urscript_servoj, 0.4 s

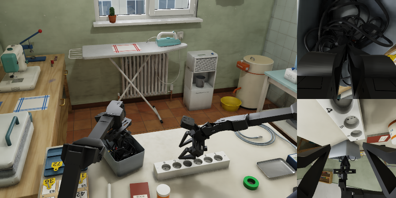R joints 50 17 99 14 22 -25, 396 -34 115, 35 57 -74, -89 46 -7, 66. L joints 30 44 47 0 88 70, 537 193 88, 0 0 -100, -64 77 0, 3. Camera -299 346 789, 83 -28 -48, -32 -95 1
servoj([0.8798, 0.2963, 1.7317, 0.2483, 0.3902, -0.4351]) # right
rq_move(0) # right
servoj([0.5278, 0.7735, 0.8289, -0.0024, 1.5428, 1.2165]) # left
rq_move(244) # left

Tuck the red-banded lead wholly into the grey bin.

servoj([0.5278, 0.8021, 0.8336, -0.0024, 1.5208, 2.0352]) # left
rq_move(255) # left
